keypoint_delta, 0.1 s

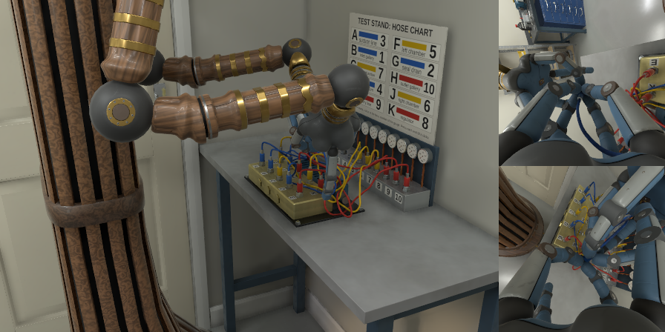R 153 433 1157, -9 71 70, 99 0 13, 0, tips 0 -9 162, 124 0 174, 1 10 163, -115 0 177. L 150 410 1180, 10 56 -82, -75 58 30, 8, tips 0 12 178, 14 0 179, 0 -15 178, -14 -1 178. Camera 1485, -1 38 93, 100 3 0

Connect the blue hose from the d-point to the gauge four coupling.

R500507492496500499506499500t500498500i501500500m499503500r500500500 L500500500506494497494504503t500479487i469501479m501530480r529501479
